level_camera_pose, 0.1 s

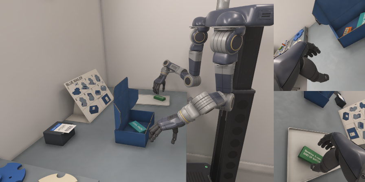R 183 514 1366, -1 100 0, -70 -1 -71, 61, tips 15 8 125, 21 84 125, 4 85 125, -13 85 122, -27 84 111. L 102 461 641, -17 98 3, 97 18 -18, 72, tips 15 -3 125, 21 -90 126, 4 -91 125, -13 -92 121, -27 -93 108. Base. Camera 1388, -1 35 94, 100 3 0
R546629591499600500430499429061t500500500i500500500m500500500r500500500l500500500 L525615410483598503597518482072t500500500i500500500m500500500r500500500l500500500 B500500500

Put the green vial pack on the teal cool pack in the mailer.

R546629591500600501430500429061l499504499 L526615410483598503597518482072t500501500
